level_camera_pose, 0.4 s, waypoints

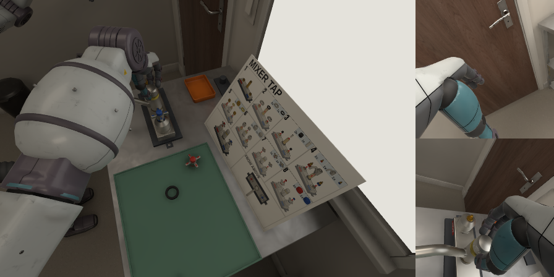R -179 471 480, 0 100 -1, 17 1 99, 41, tips 21 27 153, 34 89 155, 9 89 155. L -435 413 996, 0 100 0, -91 0 -41, 119, tips 22 14 152, 30 -130 154, 6 -130 154. Base. Camera 618, 2 85 52, 100 -2 0
R455618370500600499517501599041t500500500i500500500m500500500 L391603499500600500409500459119t500500500i500500500m500500500 B500500500

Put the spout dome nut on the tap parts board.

R455618370500600500573500568041i500499500
